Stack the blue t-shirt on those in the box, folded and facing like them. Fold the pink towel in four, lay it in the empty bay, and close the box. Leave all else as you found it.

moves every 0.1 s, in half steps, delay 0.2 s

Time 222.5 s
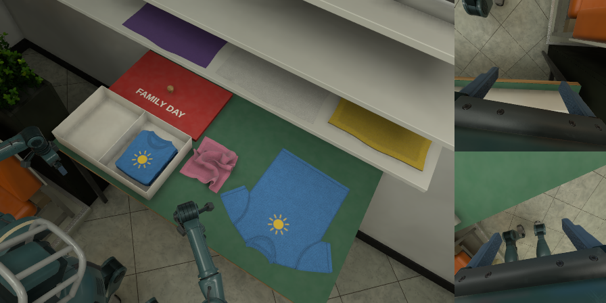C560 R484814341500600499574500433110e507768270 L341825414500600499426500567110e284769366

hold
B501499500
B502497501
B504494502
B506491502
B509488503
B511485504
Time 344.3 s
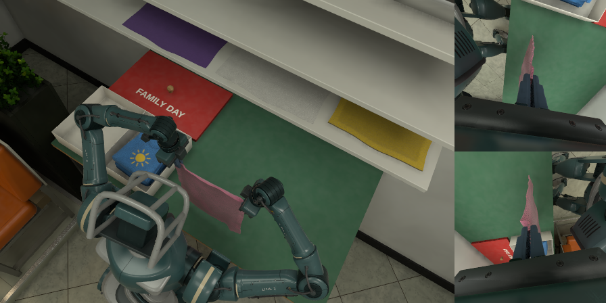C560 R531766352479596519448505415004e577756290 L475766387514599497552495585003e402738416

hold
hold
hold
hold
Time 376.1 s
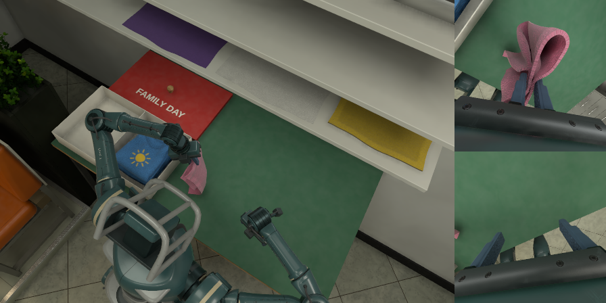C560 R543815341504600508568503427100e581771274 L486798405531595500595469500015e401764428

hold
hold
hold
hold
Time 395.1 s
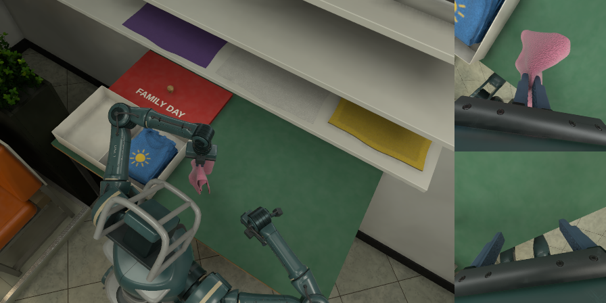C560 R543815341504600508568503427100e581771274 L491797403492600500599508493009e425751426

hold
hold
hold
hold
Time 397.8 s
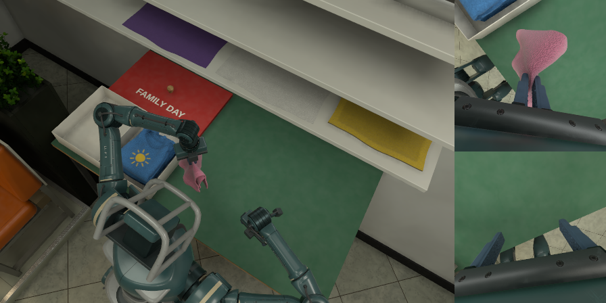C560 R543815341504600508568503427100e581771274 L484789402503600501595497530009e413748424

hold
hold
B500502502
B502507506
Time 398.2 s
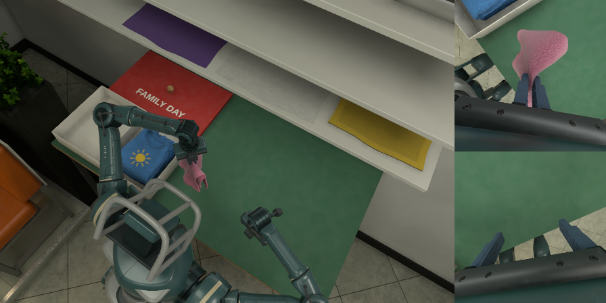C560 R543815341504600508568503427100e581771274 L484789402503600501595497531009e413748424

B504514513
B507521520
B508527526
B509531529
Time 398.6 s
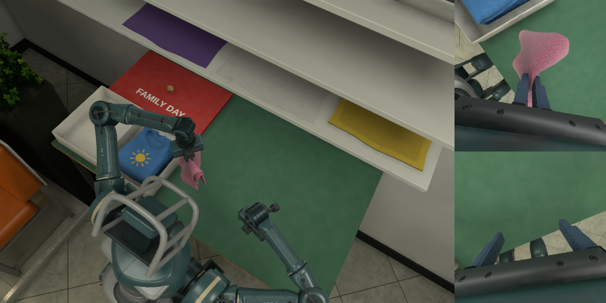C560 R540815347504600508570503428100e580771278 L480789406502600501594497533009e409748426

B510533531
B510532530
B509530529
B507525524
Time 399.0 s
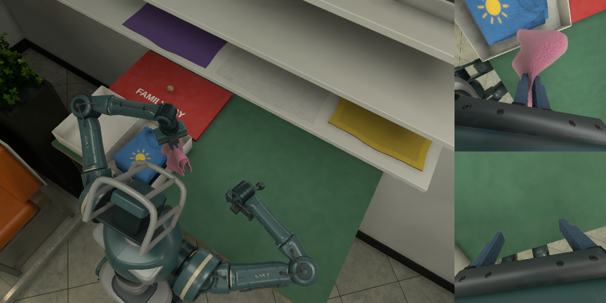C560 R529815366503600508576503435100e575771300 L464789420503600501591497541009e393748433

B505519519
B503511511
B501505505
hold
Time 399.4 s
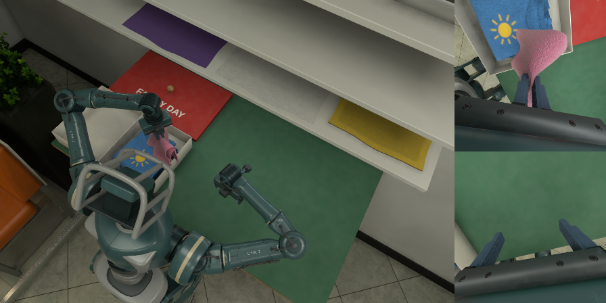C560 R520815380503600508580503440100e569771319 L450789429503600501588497547009e377748438

hold
hold
hold
hold
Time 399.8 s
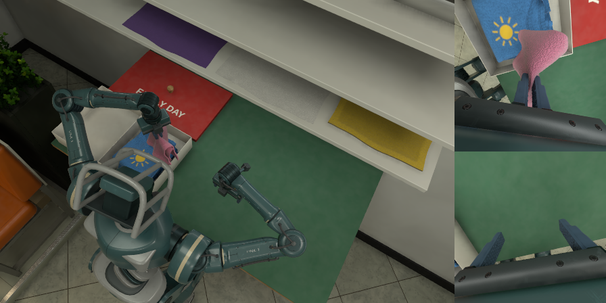C560 R519815381503600508580503440100e568771321 L450789429502600501588497548009e376748439

hold
hold
hold
hold
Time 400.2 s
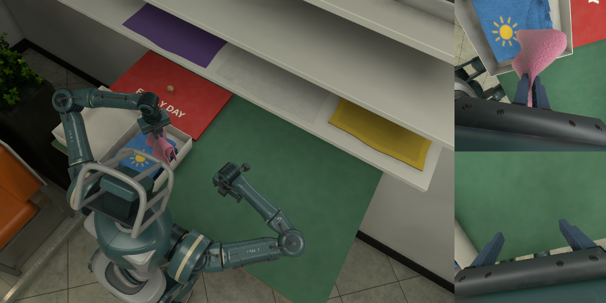C560 R519815381503600508580503440100e568771321 L450789430502600501588497548009e376748439

L488500514501494499500
L475502529503488497500
L461502543504482493500
L451502556504476493500
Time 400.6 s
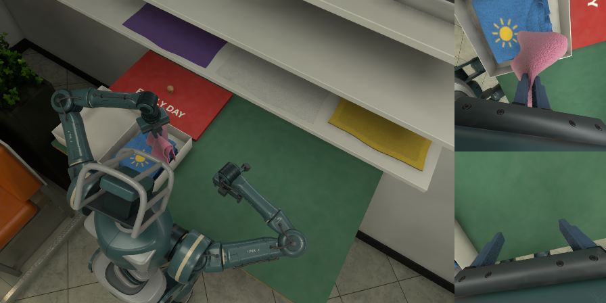C560 R519815381502600508580503440100e568771321 L448789432503600502587496550009e375749439

L444502563506474492500
L444504563507474493500e441528482
L442504558507478493500e445528481
L442500558506482494500e451528481
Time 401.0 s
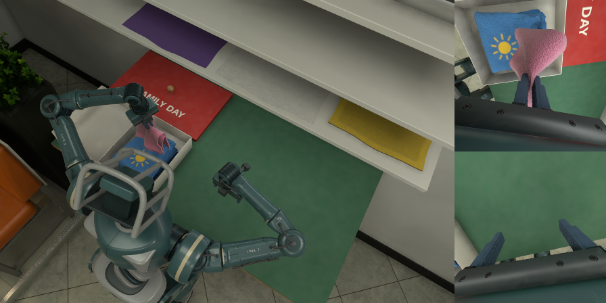C560 R519815381502600508580503440100e568771321 L438790443508599506577490563009e363755437

L440500558504484496500
L441500557506486497500
L441500557506488497500
L441502557506488497500
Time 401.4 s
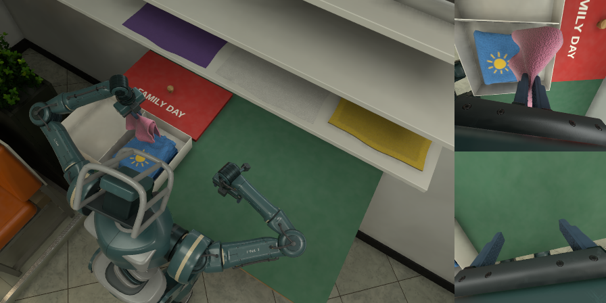C560 R519815381502600508580503440100e568771321 L425790456511599511568485572009e352761433

L440502558507488496500
L438500557507488496500
L438500557506488497500
L440502555506488497500
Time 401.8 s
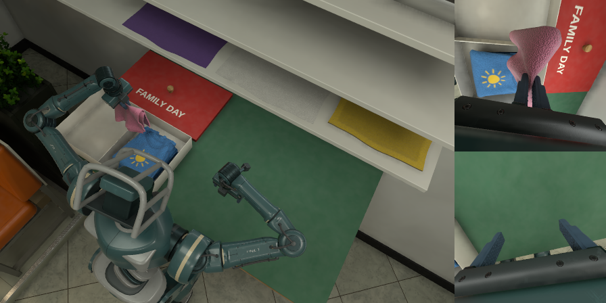C560 R519815381502600508580503440100e568771321 L412791468512598516562480576009e345768429

L440502555504488496500
L440504555504488496500e483510486
L441506557507488496500
L441506554507490496500
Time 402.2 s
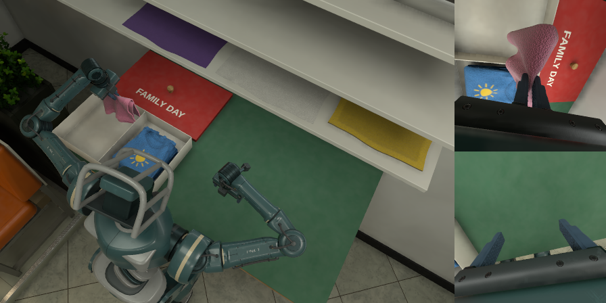C560 R519815381503600508580503440100e568771321 L399791480513597520555476580008e341772427

L447512546506494497500
L457516539506498497500
L470514529
L480510517504498499500
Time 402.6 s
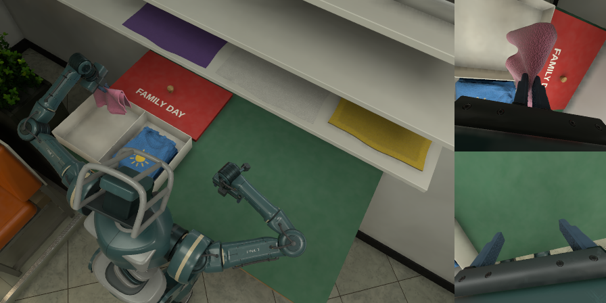C560 R519815381503600508580503440100e568771321 L387794490515596524550472582008e338774424

L490506507
hold
hold
hold
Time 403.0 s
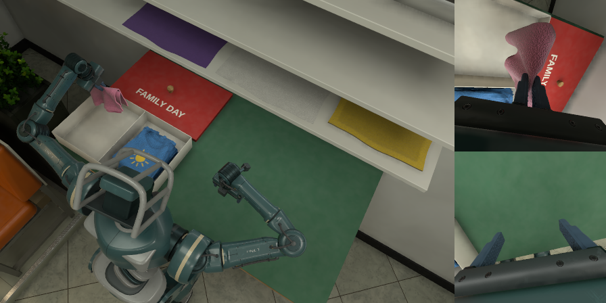C560 R519815381503600508580503440100e568771321 L383796494515595526549470581008e337776423

hold
hold
L503498500
hold
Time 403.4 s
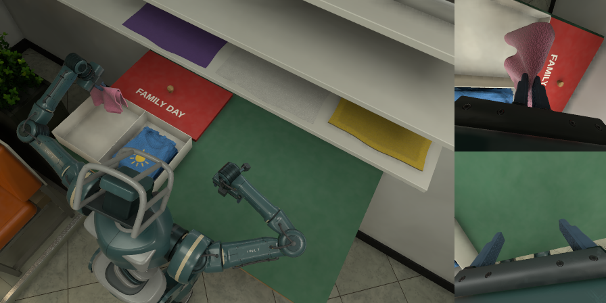C560 R519815381503600508580503440100e568771321 L383796494515595526550470581008e337776423

hold
hold
hold
hold
hold
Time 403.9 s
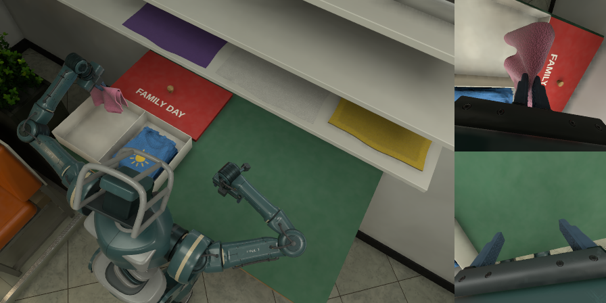C560 R519815381503600508580503440100e568771321 L383796494515595526550470581008e337776423

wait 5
L501510501
L503522500501500499500
L506536497503500497500
L506546497504500496500
L504552499504500496500
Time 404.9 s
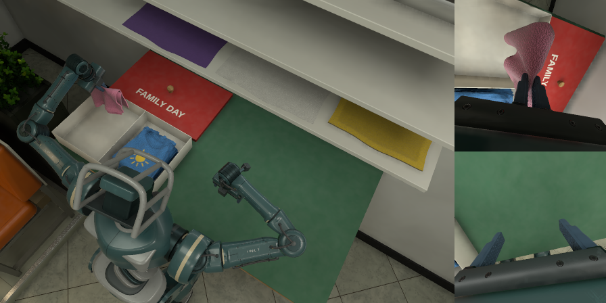C560 R519815381503600508580503440100e568771321 L384798494515595526550470581008e337777423

L503552500504500496500
L501550499507500496500
L500550497509498495500
L497548494509498495500
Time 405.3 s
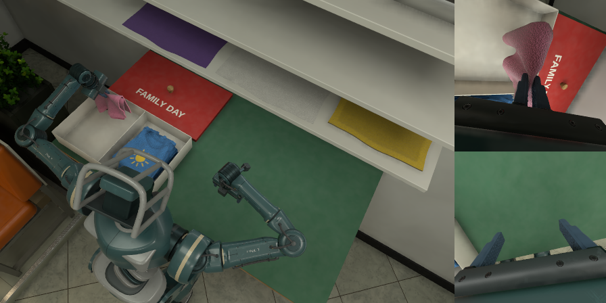C560 R519815381503600508580503440100e568771321 L385808493517594529549466580008e334781420

L495548491509500495500
L488542481
L481534471504500496500
L478528466e478536454
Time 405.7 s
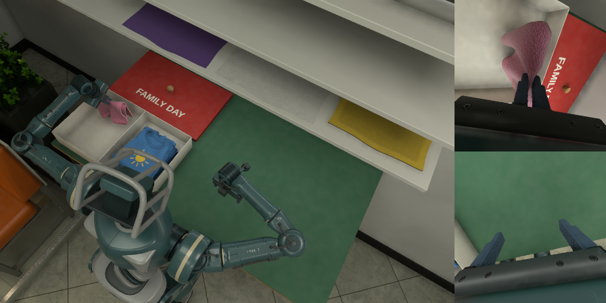C560 R519815381503600508580503440100e568771321 L384819492520592534548460578008e330785414

L477526464503500497500
L479528464
L477532464501500499500
L478532466
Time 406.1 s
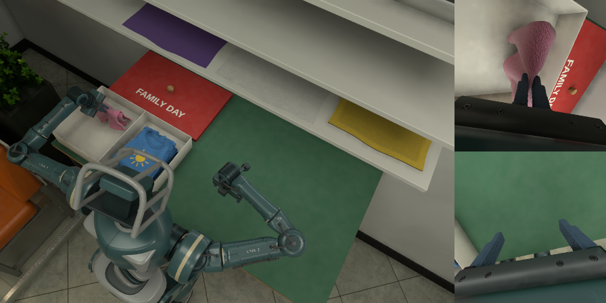C560 R519814381503600508580503440100e568770321 L380826485522590537547457577008e326792405

L478532466
L481528469
L484524474
L489516483
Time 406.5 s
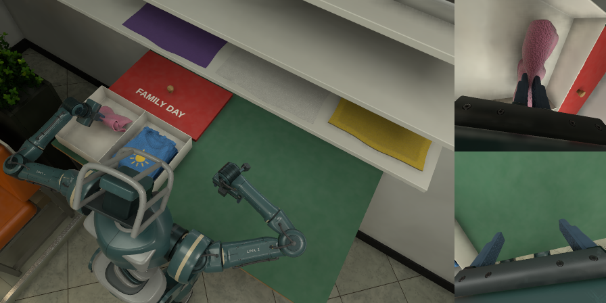C560 R519815381503600508580503440100e568770321 L375833478523590537547457577008e323797396

L492512489
hold
L500502497
hold
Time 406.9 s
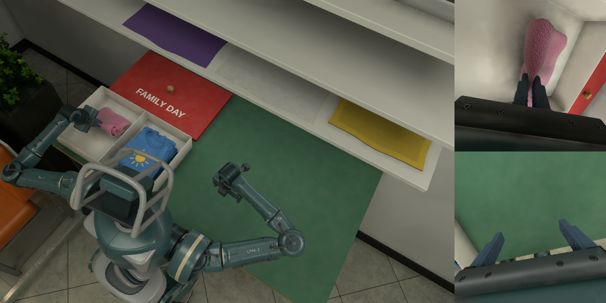C560 R519815381503600508580503440100e568770321 L373837473523590537547457577008e321799390

hold
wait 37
L496500493499500501500
L489504483496500504500
L482508473493500504500e497508483
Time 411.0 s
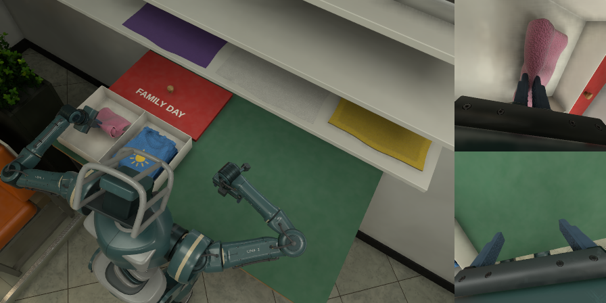C560 R519815381503600508580503440100e568770321 L373837473523590537547457577008e321799390

L478510466490500507500e499508484
L477512464487500507500e497504483
L478514466486498508500e497500486
L478518466484498510500
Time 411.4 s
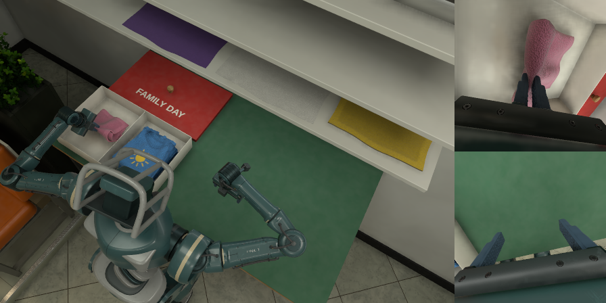C560 R519815381503600508580503440100e568771321 L369838468519593532549463579008e321800387

L479522467484500510500
L481524469484500510500
L482524470484500510500
L484524474486500508500
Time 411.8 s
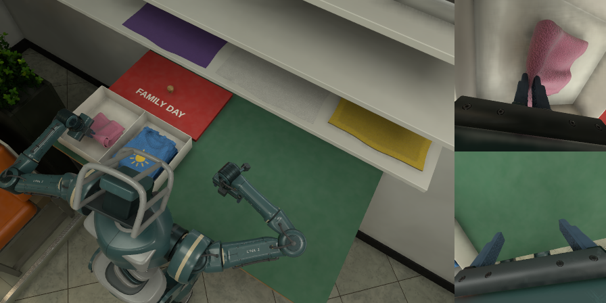C560 R519815381503600508580503440100e568770321 L365842460513597522550474582008e320800384

L486522477490500507500
L490516484493500504500
L493512490494500503500e500506497
L496506496
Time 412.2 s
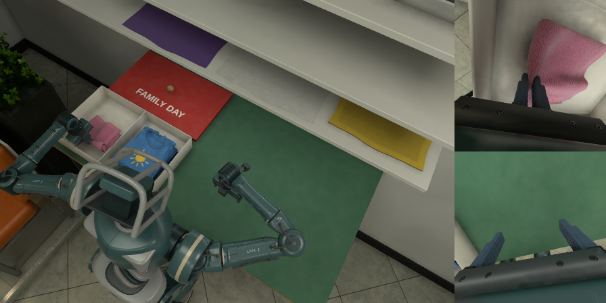C560 R519815381503600508580503440100e568770321 L361847455508599514551484584008e320798383

L499502499
L500500500499500501500
hold
L500498500
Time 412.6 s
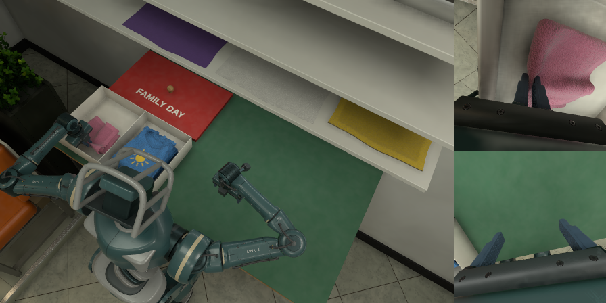C560 R519815381503600508580503440100e568770321 L360848453507599511552487585008e320799382

L500490500499500501500
L501480499497500503500
L503468500494500503500
L501458501494500503500
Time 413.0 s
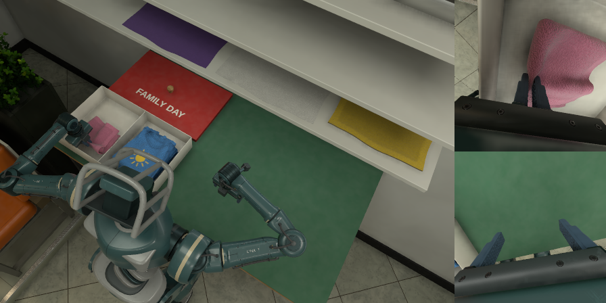C560 R519815381503600508580503440100e568770321 L360848453507599511552487585008e320799382

L500454503493500504500
L501454501493500504500
L503452503491500505500
L503454503491500505500
